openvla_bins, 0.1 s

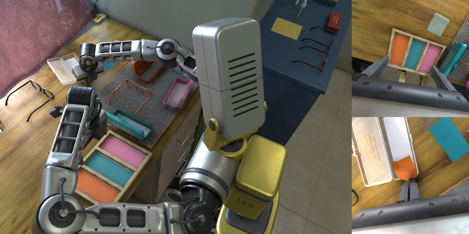R -369 -152 1285, -29 36 89, 80 -41 43, 2. L -249 85 914, -10 62 78, 42 -69 59, 110. Base. Camera 961, 10 -62 -78

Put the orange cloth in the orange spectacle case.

129 124 122 128 128 128 0 128 128 128 128 128 128 255 128 128 128
